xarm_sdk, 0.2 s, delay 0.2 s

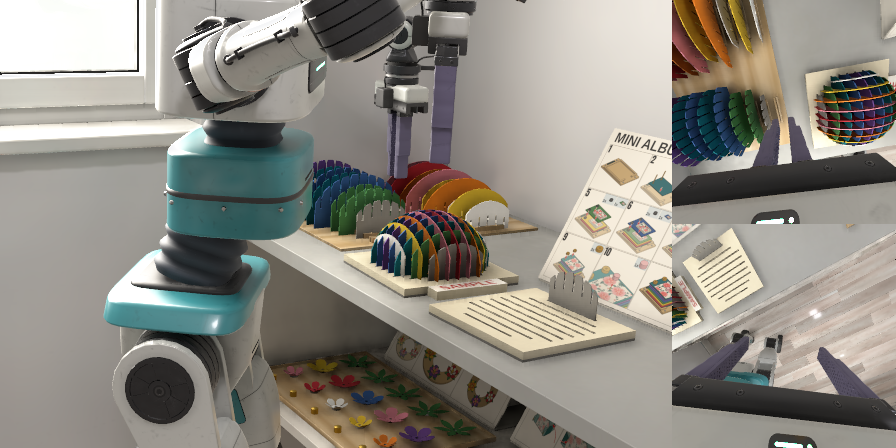R 329 -200 325, 0 0 -100, 0 -100 0, 128. L 248 486 148, 1 0 -100, 52 -85 1, 16. Base. Camera 334 -1607 573, -9 96 -25, 99 11 4
right.set_servo_cartesian([329.2, -199.9, 325.4, -179.9, 0.0, 0.0])
right.set_gripper_position(850)
left.set_servo_cartesian([248.2, 485.7, 148.0, 179.4, -0.5, 31.3])
left.set_gripper_position(108)
base.move(0.0, 0.0, 0.0)

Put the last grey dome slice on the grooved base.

right.set_servo_cartesian([329.2, -199.8, 325.5, -180.0, 0.0, 0.0])
left.set_servo_cartesian([217.8, 522.8, 140.5, 179.9, -0.3, 34.8])
base.move(-0.1, 0.0, 0.0)
